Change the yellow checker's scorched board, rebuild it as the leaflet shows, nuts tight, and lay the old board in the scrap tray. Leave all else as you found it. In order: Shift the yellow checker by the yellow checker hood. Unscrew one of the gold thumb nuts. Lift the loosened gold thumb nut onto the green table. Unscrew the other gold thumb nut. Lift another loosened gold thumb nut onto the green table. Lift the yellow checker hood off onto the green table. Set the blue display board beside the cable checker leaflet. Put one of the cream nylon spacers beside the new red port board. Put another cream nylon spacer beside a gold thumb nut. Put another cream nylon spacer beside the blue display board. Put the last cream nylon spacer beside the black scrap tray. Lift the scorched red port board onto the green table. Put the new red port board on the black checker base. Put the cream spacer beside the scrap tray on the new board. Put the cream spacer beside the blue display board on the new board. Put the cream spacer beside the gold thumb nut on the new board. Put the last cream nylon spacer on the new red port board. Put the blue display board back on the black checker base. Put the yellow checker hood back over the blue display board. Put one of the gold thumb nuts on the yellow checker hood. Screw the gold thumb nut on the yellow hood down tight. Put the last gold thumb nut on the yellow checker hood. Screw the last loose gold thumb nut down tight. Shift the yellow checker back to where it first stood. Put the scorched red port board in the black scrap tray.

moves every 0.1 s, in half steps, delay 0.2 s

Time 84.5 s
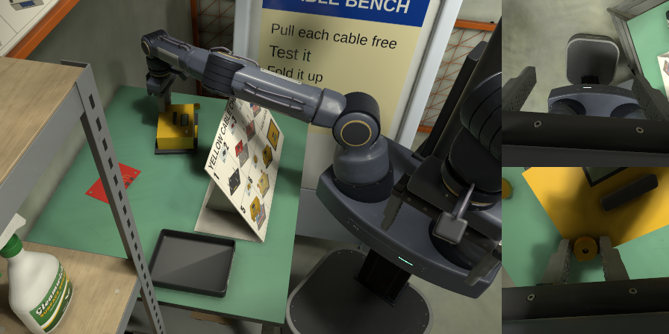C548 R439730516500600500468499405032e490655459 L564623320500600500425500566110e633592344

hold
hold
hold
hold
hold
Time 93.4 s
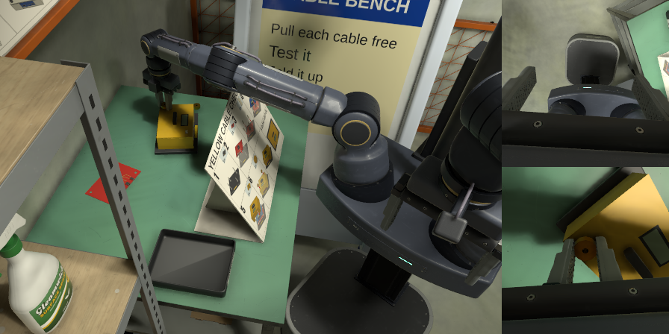C548 R439730516500600500595500469023e492651462 L563623320500600500425500566110e633592344

R504498500500384500500
R504498500500386500500
R504498500499384498500
R504498500500384500500
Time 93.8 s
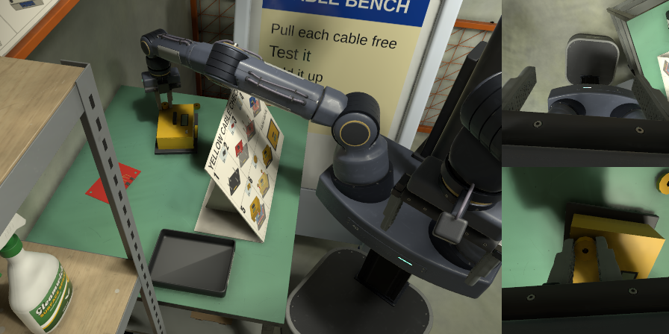C548 R439730516500600500582500558023e493650463 L563623320500600500425500566110e633593344

R504498500500386500500
R504498500500386500500
R504498500500386500500e501498506
R504498500500384500500
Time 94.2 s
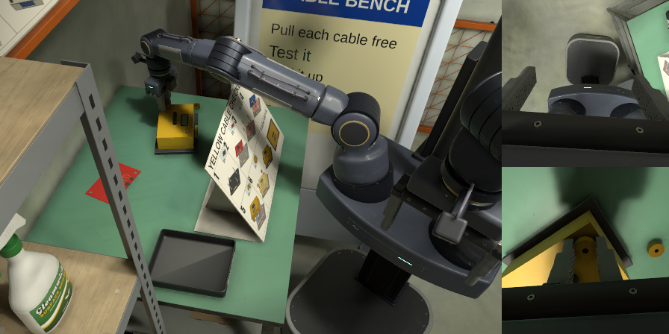C548 R439730516500600500512500599023e494648465 L563623320500600500425500566110e633593344

R504498500500382500500
R504498500500384500500
R504498500502384499500
R504498500502384499500
